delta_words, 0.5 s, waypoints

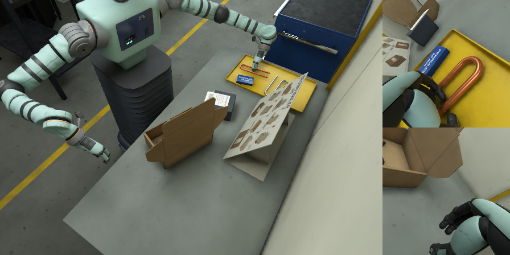R -326 791 428, 0 100 0, 91 1 -41, 25, tips 12 20 105, 18 58 105, 3 59 105. L 377 952 1102, 0 100 0, 45 0 89, 15, tips 14 -20 91, 14 -59 91, 5 -36 62. Base. Camera 1773, 0 81 58, 100 -1 0

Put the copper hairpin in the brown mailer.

R right 0 open 1t500500500i500500500m500500500 L down 1 tipaway 0 close 7t501495500i500505501m500500500 B500500500
